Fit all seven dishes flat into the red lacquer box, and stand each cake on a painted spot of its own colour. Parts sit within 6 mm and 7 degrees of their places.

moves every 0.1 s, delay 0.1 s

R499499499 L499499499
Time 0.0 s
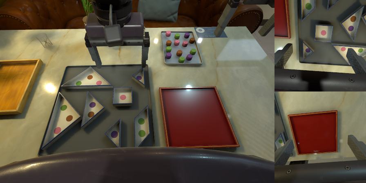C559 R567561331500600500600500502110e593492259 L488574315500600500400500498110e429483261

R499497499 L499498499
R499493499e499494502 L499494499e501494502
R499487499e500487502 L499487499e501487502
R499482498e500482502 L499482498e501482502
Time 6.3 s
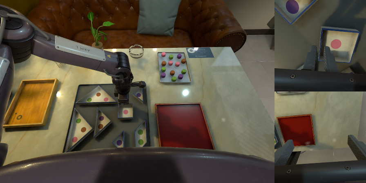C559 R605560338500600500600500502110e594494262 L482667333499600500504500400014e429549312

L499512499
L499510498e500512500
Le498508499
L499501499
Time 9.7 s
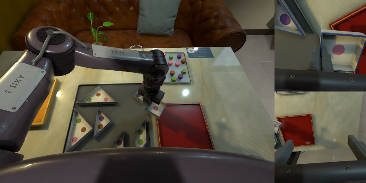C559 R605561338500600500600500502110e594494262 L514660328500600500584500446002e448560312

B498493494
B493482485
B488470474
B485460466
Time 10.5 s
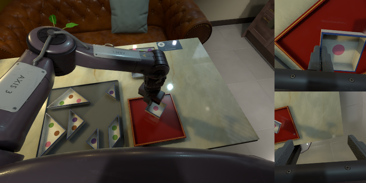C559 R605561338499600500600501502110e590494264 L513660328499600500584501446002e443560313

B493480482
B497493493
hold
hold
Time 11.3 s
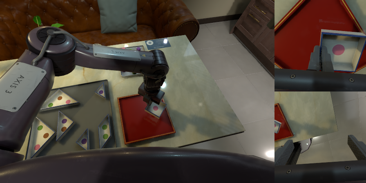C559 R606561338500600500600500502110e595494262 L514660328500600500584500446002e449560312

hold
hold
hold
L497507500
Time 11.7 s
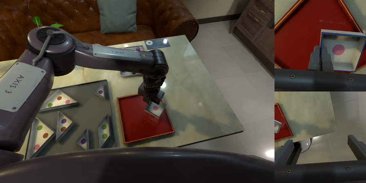C559 R605561338500600500600500502110e594494262 L514660328500600500584500446002e448560312

L496515500
L497519500
L497520500
L498517499
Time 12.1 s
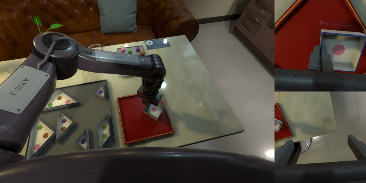C559 R605561338500600500600500502110e594494262 L512667328499600500584500446002e449563312

L499513499500500499500
L501508500
L502505499
hold
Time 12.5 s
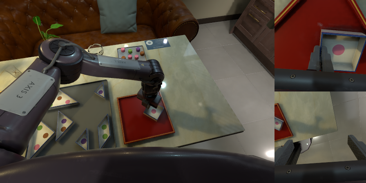C559 R605561338500600500600500502110e594494262 L513673328500600500584500446002e450567311

hold
L499499500
hold
L499499499500500500512
hold
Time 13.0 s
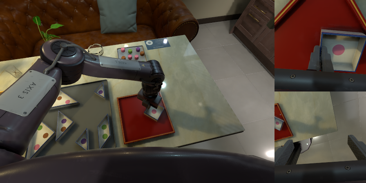C559 R605561338500600500600500502110e594494262 L513673328500600500584500446002e451568311

hold
hold
hold
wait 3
L499491499
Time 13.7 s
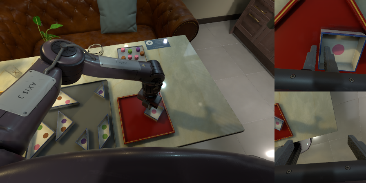C559 R605561338500600500600500502110e594494262 L513673328500600500584500446014e451568311

L498482498
L492475495500497500500
L483472489500494500500
L469477480500489500500
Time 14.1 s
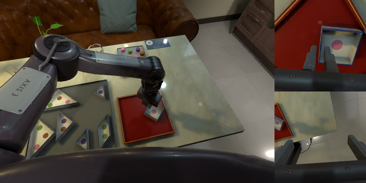C559 R605561338500600500600500502110e594494262 L512667328500600500585500448014e447564312

L457484473500484500500
L451492469500478500500
L449498468500474500500e452501490
L450500468500473500500
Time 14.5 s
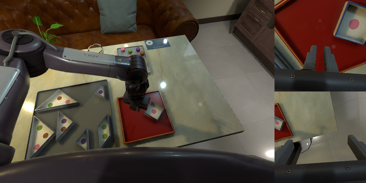C559 R605561338500600500600500502110e594494262 L495659317500600501595500470014e427561311

L451500469499473500500
L455501471499477501500
L461502475500482501500
L469503480500488500500
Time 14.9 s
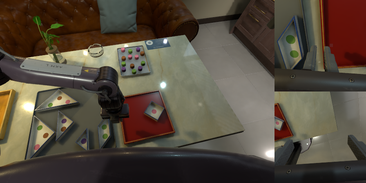C559 R605561338500600500600500502110e595494262 L474659304500600500600500509014e406562303

L478504485500493500500
L488503492
L497501497499499500500
hold
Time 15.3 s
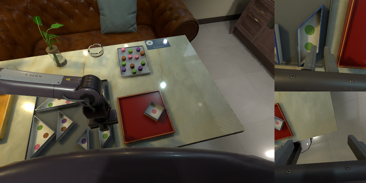C559 R606561338500600500600500502110e595494263 L464661298500600501598500522014e396563297

L500499500
L499501500
L498509499
L498518499
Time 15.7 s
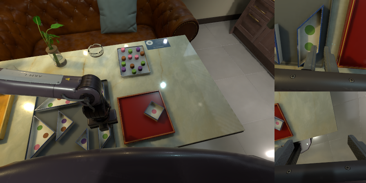C559 R605561338500600500600500502110e594494262 L464661298500600500597500523014e396563297

L498523499501500500500
L498523499
L499518499
L499512499e504503502
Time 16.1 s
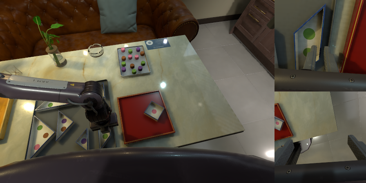C559 R606561338500600500600500502110e595494262 L463670298500600500597500522014e397568296

L499506499e504500502
Le502499501
hold
L500499499500500500486
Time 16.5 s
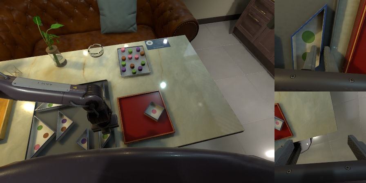C559 R606561338500600500600500502110e595494262 L463674298500600500597500522014e398569297

hold
hold
hold
hold
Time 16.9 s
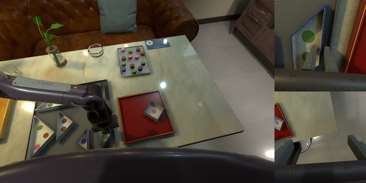C559 R605561338500600500600500502110e595494262 L463674298500600500597500522013e398569297

hold
hold
hold
L499489499
L500479500500501500500
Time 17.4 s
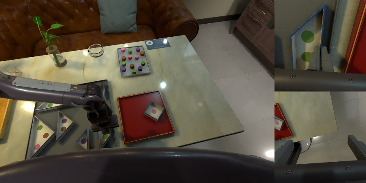C559 R606561338500600500600500502110e595494262 L463674298500600500597500522002e398569297

L502474502500502500500
L505474505500503500500
L510480510500508500500
L515487515500514501500
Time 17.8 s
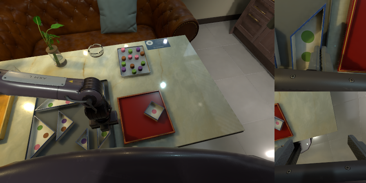C559 R606561338500600500600500502110e595494262 L465664299500600500598500520002e397564298

L518492519500520501500
L519494519500525500500
L519496519500530499500
L518498519500533500500
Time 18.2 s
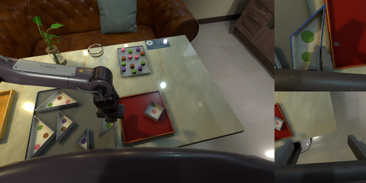C559 R605561338500600500600500502110e595494262 L472660307499600500599501490002e405561303

L518499519500533500500
L518499519500533500500e522492510
L518499519501534500500e525489510
L518500520501534500500
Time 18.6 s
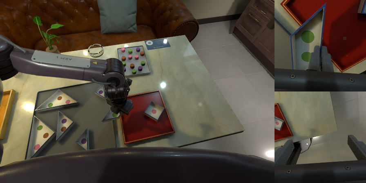C559 R606561338500600500600500502110e595494262 L481660316499600500582500443002e415559308

L517501519500532500500
L518501519500530499500
L517503519500526500500
L517505518500521500500
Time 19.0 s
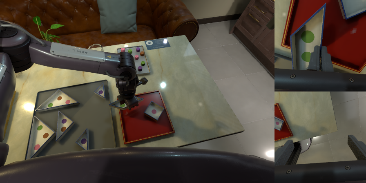C559 R605561338500600500600500502110e595494262 L489660325500600500544500410002e426555311

L516507516501514500500
L513508513501508500500
L507504507
L501500501500501499500
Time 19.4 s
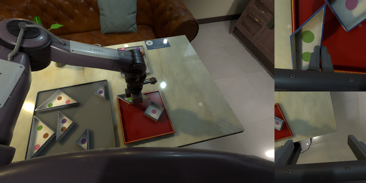C559 R605561338500600500600500502110e594494262 L496664333499600500522500403002e436556313

hold
hold
L498505499
L497512499
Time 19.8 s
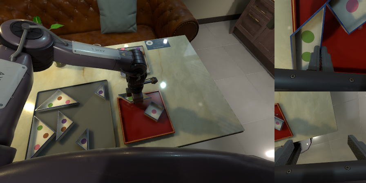C559 R605561338500600500600500502110e595494262 L497664333500600500521500402002e436556313

L497515499
L498515499501499500500
L499513499
L499510499
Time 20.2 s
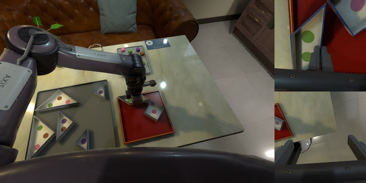C559 R605561338500600500600500502110e595494262 L496670333500600500522500402002e437560312

L499507500
L498506501
L498506501
hold
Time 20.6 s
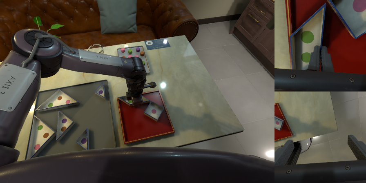C559 R605561338500600500600500502110e595494263 L496673334499600501522501402002e438562313

hold
hold
L498502501
L498497501
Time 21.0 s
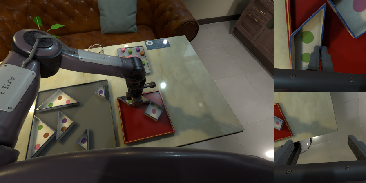C559 R605561339500600500600500502110e594494263 L496673334500600501522501402003e438562313

L498490501
L498484500
L499481500
L499482498
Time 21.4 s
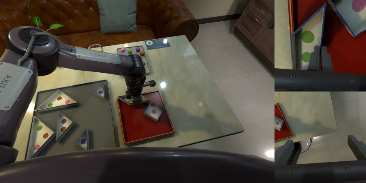C559 R605561338500600500600500502110e594494262 L496669333500600500522500402002e436560312

L499489498
hold
L500499500
hold
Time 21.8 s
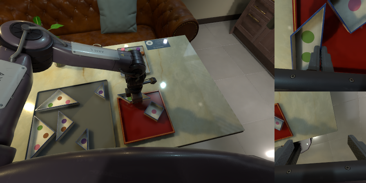C559 R605561338500600500600500502110e595494262 L496665334500600501522501402002e435557313

L499500499
L501507497498501497500
L502515496496501495500
L501517497497501497500
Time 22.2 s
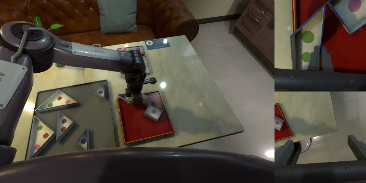C559 R605561338500600500600500502110e594494262 L496666333501600499521499402002e435558313

L500514499499500499500
L499509500
L498505501
hold
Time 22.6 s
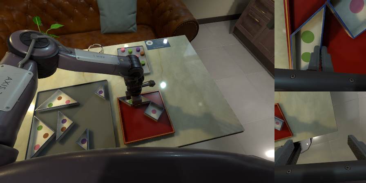C559 R605561338500600500600500502110e595494262 L497673333504600496521495402002e436562312

hold
hold
L498501500500500500512
hold
